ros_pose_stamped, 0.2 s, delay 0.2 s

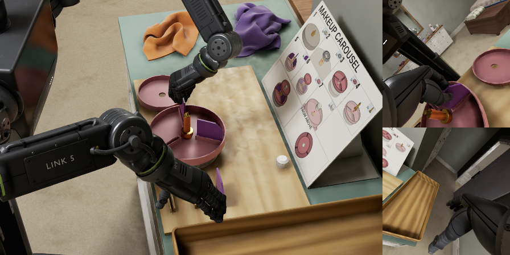R 463 -319 377, 0 0 -100, 100 0 0, 81, tips 13 -10 103, 18 89 104, 3 90 105, -11 90 102, -24 88 86. L 398 222 131, -4 1 -100, 99 16 -4, 0, tips 12 -32 104, 19 -45 105, 3 -43 105, -8 -36 47, -18 -35 43. Base. Camera 517 -969 1205, -6 71 -70, 100 8 0
right_pose: {position: {x: 0.4626, y: -0.3195, z: 0.3775}, orientation: {x: -0.707, y: -0.707, z: 0.000, w: 0.001}}
right_gripper: {position: 0.0806}
right_thumb: {thumb_x: 0.0125, thumb_y: -0.0104, thumb_z: 0.1033}
right_index: {index_x: 0.0177, index_y: 0.0890, index_z: 0.1043}
right_middle: {middle_x: 0.0033, middle_y: 0.0896, middle_z: 0.1053}
right_ring: {ring_x: -0.0105, ring_y: 0.0899, ring_z: 0.1022}
right_little: {little_x: -0.0237, little_y: 0.0878, little_z: 0.0858}
left_pose: {position: {x: 0.3978, y: 0.2220, z: 0.1314}, orientation: {x: -0.648, y: -0.761, z: 0.011, w: 0.020}}
left_gripper: {position: 0.0000}
left_thumb: {thumb_x: 0.0116, thumb_y: -0.0320, thumb_z: 0.1043}
left_index: {index_x: 0.0186, index_y: -0.0446, index_z: 0.1048}
left_middle: {middle_x: 0.0033, middle_y: -0.0429, middle_z: 0.1051}
left_ring: {ring_x: -0.0084, ring_y: -0.0362, ring_z: 0.0470}
left_little: {little_x: -0.0183, little_y: -0.0350, little_z: 0.0429}
base: {forward: 0.0000, left: 0.0000, turn_left: 0.000}

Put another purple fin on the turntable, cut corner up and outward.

right_pose: {position: {x: 0.4625, y: -0.3193, z: 0.3776}, orientation: {x: -0.707, y: -0.707, z: 0.000, w: 0.002}}
left_pose: {position: {x: 0.3976, y: 0.2223, z: 0.1131}, orientation: {x: -0.646, y: -0.763, z: 0.010, w: 0.016}}
left_thumb: {thumb_x: 0.0113, thumb_y: -0.0460, thumb_z: 0.0992}
left_index: {index_x: 0.0179, index_y: -0.0382, index_z: 0.1022}
left_middle: {middle_x: 0.0043, middle_y: -0.0356, middle_z: 0.1013}
left_ring: {ring_x: -0.0086, ring_y: -0.0356, ring_z: 0.0467}
left_little: {little_x: -0.0178, little_y: -0.0342, little_z: 0.0435}
